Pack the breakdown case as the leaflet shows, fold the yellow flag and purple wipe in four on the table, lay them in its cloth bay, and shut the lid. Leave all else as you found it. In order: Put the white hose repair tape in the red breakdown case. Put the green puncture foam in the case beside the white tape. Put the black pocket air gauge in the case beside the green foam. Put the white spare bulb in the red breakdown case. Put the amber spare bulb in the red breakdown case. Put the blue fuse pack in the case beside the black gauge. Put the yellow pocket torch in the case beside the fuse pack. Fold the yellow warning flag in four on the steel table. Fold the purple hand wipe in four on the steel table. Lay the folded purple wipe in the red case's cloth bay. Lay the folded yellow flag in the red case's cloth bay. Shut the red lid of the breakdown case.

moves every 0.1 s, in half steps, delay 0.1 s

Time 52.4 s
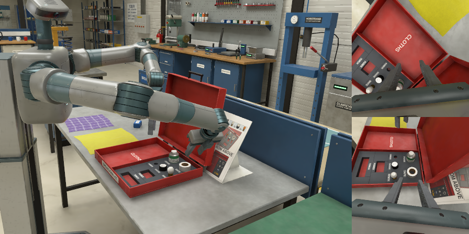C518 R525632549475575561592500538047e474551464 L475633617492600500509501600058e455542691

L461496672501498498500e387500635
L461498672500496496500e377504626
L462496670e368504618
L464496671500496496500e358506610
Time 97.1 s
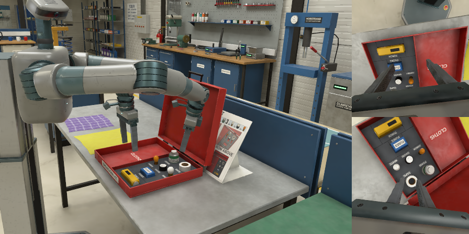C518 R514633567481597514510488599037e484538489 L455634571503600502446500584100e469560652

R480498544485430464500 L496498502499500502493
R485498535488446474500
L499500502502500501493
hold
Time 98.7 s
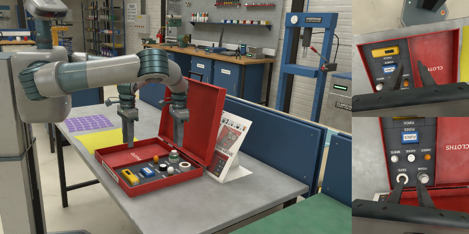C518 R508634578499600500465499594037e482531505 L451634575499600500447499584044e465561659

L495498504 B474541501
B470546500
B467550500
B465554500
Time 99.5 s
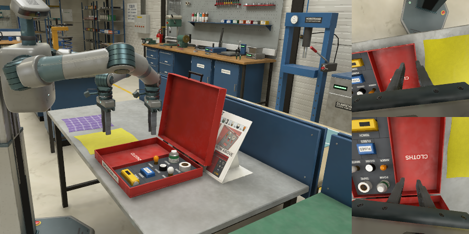C518 R474633615500600500465500594037e450531541 L418634612499600500446499584034e431561696

B464556500
B465553501
B468549501
B471545501
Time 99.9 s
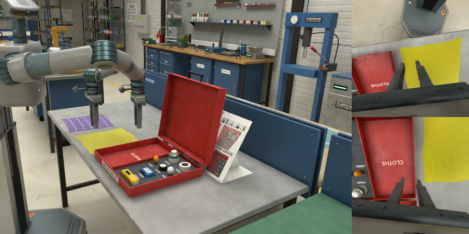C518 R455633636500600500464500593037e430532562 L398634634499600500446500584034e412561717

B475539500
B479532500
B484524500
B489517500
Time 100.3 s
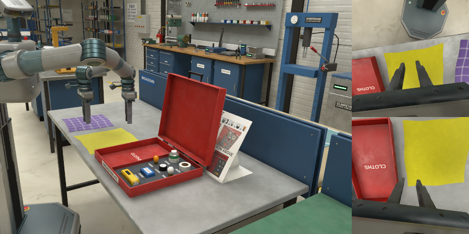C518 R441633652500600500464500593037e417532577 L384634649499600500446500584034e398561732

B494509500
hold
hold
hold
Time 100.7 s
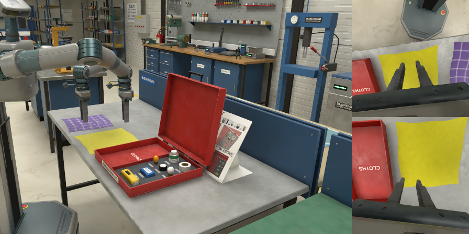C518 R437633656500600500464500593037e413532582 L380634653499600500446500584034e394561736

hold
hold
hold
hold
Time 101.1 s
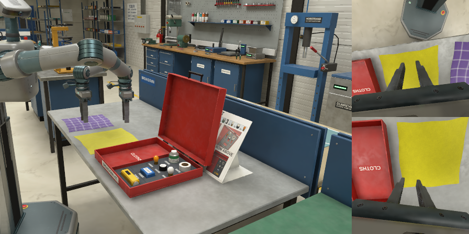C518 R437633655500600500464500593037e413531581 L381634653499600500446499584034e394561736

hold
hold
R492498551500490500500 L500532500
R485500604500480500500 L504564500
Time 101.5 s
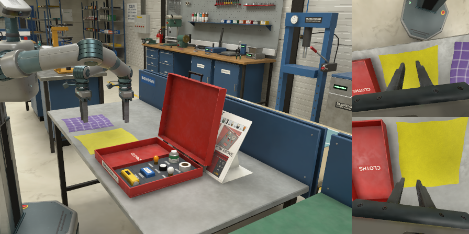C518 R437633655500600500464500593037e413531581 L381634653499600500446499584034e394561736

R479514643500470500500 L506592501
R481532648498468499500e510536638 L507594504499500497500
R482552619501474498500 L505570503
R487564581501486498500 L500536500
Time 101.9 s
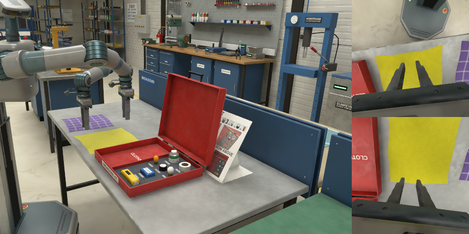C518 R435636674499600499452500588037e415535598 L382647653499600500446499584034e393570736

R490574543
R494576520
R496556510
hold
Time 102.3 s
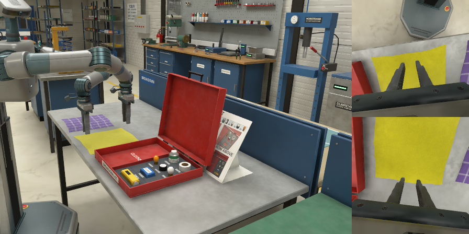C518 R433647685499600500446500584037e415544610 L382651653500600500446500584034e392573736

hold
R497500501
hold
hold
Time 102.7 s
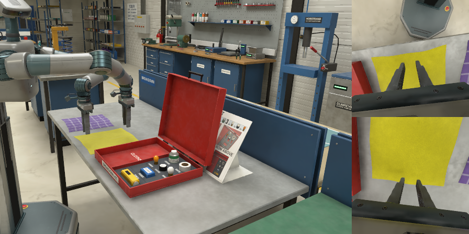C518 R433651685500600500447500585037e415546611 L382651653500600500446500584034e392573736

hold
hold
R498498499 L499498497
hold
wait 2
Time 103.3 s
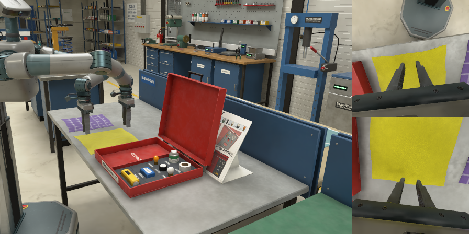C518 R433651685500600500447500585037e415546611 L382651652500600500446500584034e392573735

R498498499
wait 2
R496528500500498500500 L499530502
R496556500 L502558501
R496576500 L502578501
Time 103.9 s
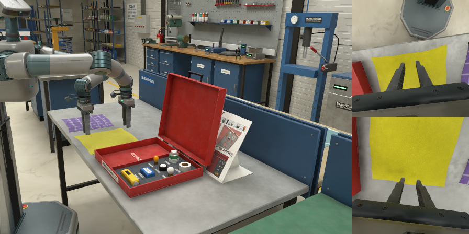C518 R433653685500600500446500584037e415547611 L382653652500600500446500584034e392573735

R499574502501498498500 L502576501
R497562501 L499562502
R497546501 L497546501
R497526498 L497528501
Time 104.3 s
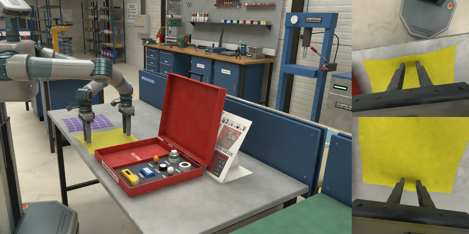C518 R433666685500600500445500584037e415556613 L383666653500600500446500584034e391581735

L498512499
R498506499500500500497
R498506499
hold
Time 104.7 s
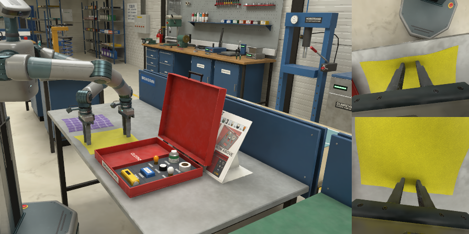C518 R433667685500600500445500584034e415558613 L383667653500600500446500584034e390583735

hold
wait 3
R498504499500500500495 L498504499500498500495
hold
R498504499500500500495
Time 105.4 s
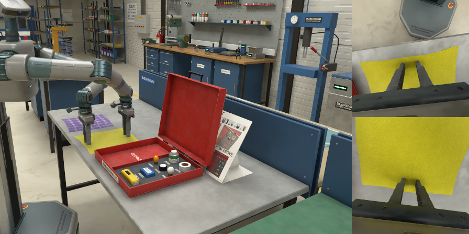C518 R433667685500600500445500584029e415558613 L383667653500600500446500584034e390583735

R498504499500500500495
R498504499500500500495
R498504499500500500495 L499504502500500500495
R498504499500500500495
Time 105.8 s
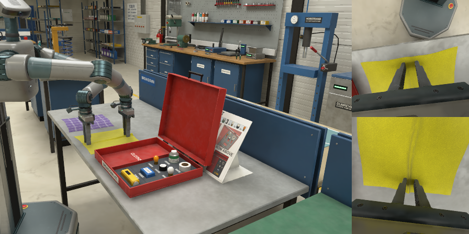C518 R433667685500600500445500584019e415558613 L383667652500600500445500584024e390583735

R498504499500500500495 L499504502500500500495
R498504499500500500495
R498504499500500500495 L498504499500500500495
hold
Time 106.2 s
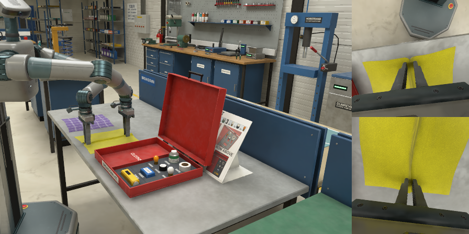C518 R433667685500600500445500584010e415558613 L383667652500600500445500584015e390583735

R498504499500500500497 L497504501500500500495
hold
R498504499500500500497 L499504502500500500497
hold
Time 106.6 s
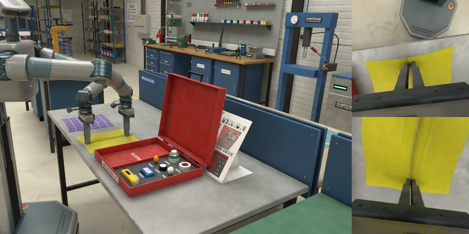C518 R433667685500600500445500584002e415558613 L383667652500600500445500584006e390583735

L497504501500500500497
hold
L497504501
R498504499500500500504
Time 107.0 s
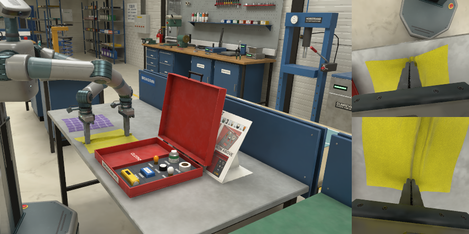C518 R433667685500600500445500584002e415558613 L383667652500600500445500584002e390583735

R497500501 L497500501
R497494501 L497494501500500500504
R498488499e500490507 L497488501
R498480499e501486503 L498480499
R497466501 L498466499
R497458501 L497458501
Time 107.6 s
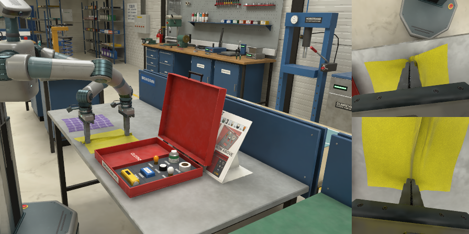C518 R433666685500600500445500584002e415556613 L383666653500600500445500584002e390582735

R498464499 L497464501
hold
hold
hold
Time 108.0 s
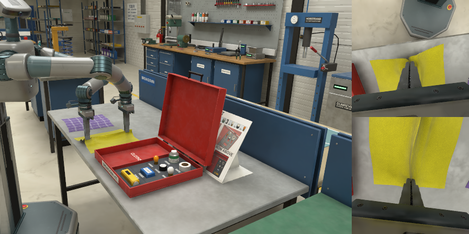C518 R433661685500600500445500584002e415552612 L383660653500600500445500584002e391579736

hold
R497458505 L496458502
R493416507 L493418507
R490384515 L489386514
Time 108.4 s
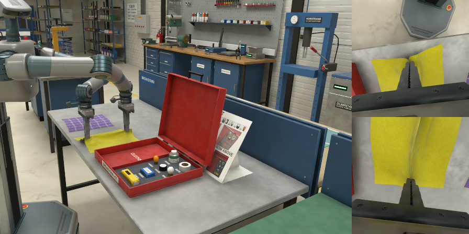C518 R433658685500600500445500584002e416552612 L383657653500600500445500584002e391578736

R482378522 L482380522
R473384535e491432522 L473384535
R467390550e487434536 L465392549
R458400563 L458402563
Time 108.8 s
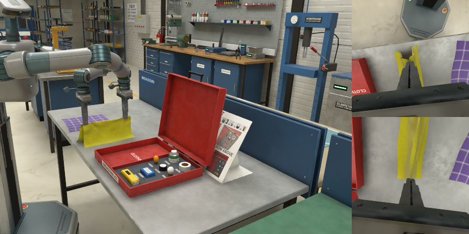C518 R430638689500600500445500584002e415540611 L380638657500600499445501584002e393566739

R458416563 L456416562
R483458523 L483458523
R516504470 L515504472
R543538428 L543538428
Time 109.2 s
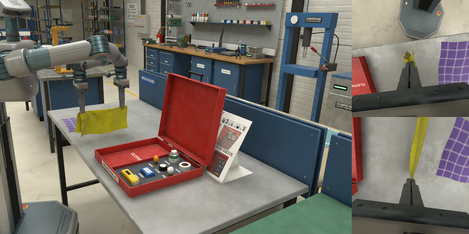C518 R425626697501600500445501584002e412531618 L375626665500600499445501584002e391556748

R556552407 L556552407e517530421
R559554402 L560554401
R560550403e510534431 L559554402
R560552403e507534432 L559554402
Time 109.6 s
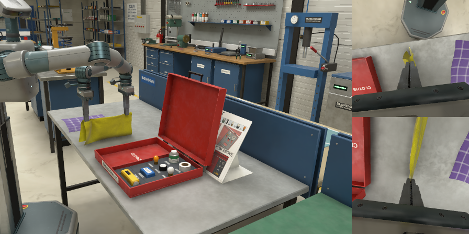C518 R435635683500600501445499584002e415536607 L384635650499600501445499584002e394560736

R560554403 L560556403
R556562410 L555564412
R549568422 L549568422
R540574436 L540576436
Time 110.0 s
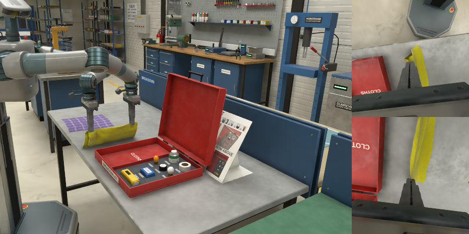C518 R445644667500600500445499584002e416541596 L394644635499600500445499584002e395566720

R533578447 L536580447
R530582452 L530584452
R525580459 L526580458
R516558470 L517558468
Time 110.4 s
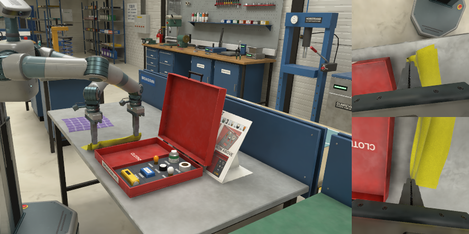C518 R451658658500600500445500584002e416550590 L400658625499600500445499584002e393574710

L510532485
R502506497
hold
hold
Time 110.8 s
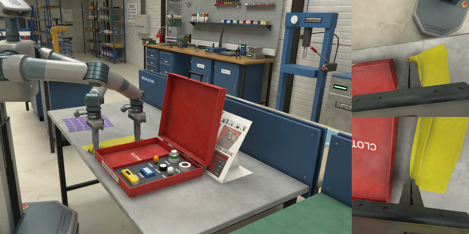C518 R453663655500600500445500584002e416556589 L402663622500600500445500584002e392579705

R497498501
hold
hold
R497498501500500500526 L497498501500500500526
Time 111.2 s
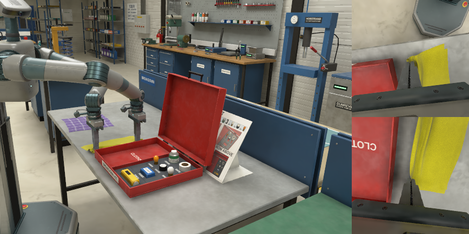C518 R453664655500600500445500584002e416556589 L402664622500600500445500584002e392579705

hold
hold
hold
R500494500 L500494500
R508474486 L507474488
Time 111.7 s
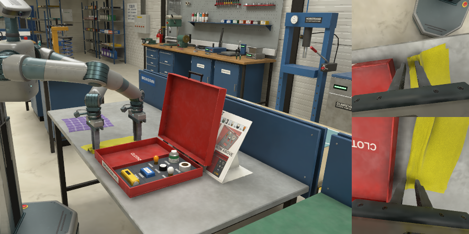C518 R453664655500600500445500584028e416556589 L402664622500600500445500584028e392579705

R514452473500502500504e500472481 L515452476500502500500
R512432465499510502500 L517434485499510497500
R501430465498522503511 L511430505499524494506
R487448457497544508500 L510446541498544492500
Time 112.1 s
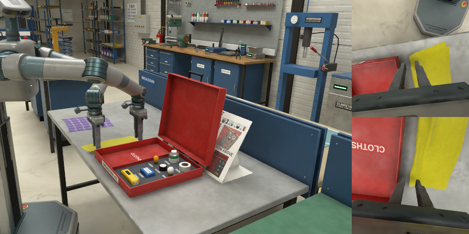C518 R455656650500600500448500585043e416551586 L405656619500600500448500585028e393575702

R477470450495564511512 L510468567497564489508
R469488448495578516500 L511488585497576486500
R463494453495584516500e494496468 L511496587498584485504
R454496469498586518500e492494467 L509496588498584485500
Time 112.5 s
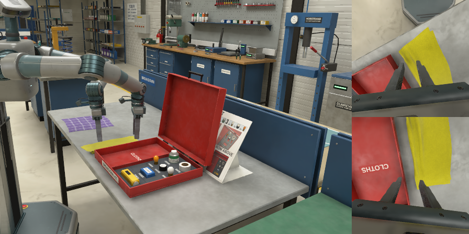C518 R452651642493600499481499598055e414547579 L407651630507600497481504598042e395569713

R445496487501586517500 L509496588498584485505
R435496502504584517500 L509496588497584486500
R433496510504584517500 L509496588499586487504
R430496510507584516500 L509496588499586487500
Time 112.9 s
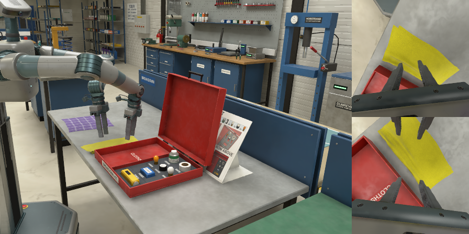C518 R443651640485599506530499595055e413545573 L409651644512599490530505595051e394565731

R431496504508586514500e481490443 L509496588498584485504
R430494494510586514500 L507498587498584485500
R435494488510582514500 L506496581498580485500
R454494488508558510500 L503496559499558490500
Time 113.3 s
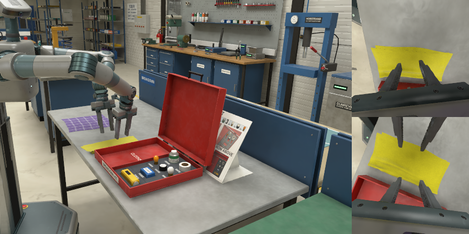C518 R432651640483597519572499570055e410543563 L411651658514597482572502570055e391562749

hold
L500498512
hold
hold
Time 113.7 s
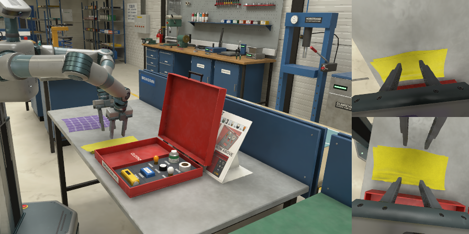C518 R427650639484596524584500555055e407542556 L411650664513597479584500554055e388560758

R497498501500500500500
hold
hold
L496498502
hold
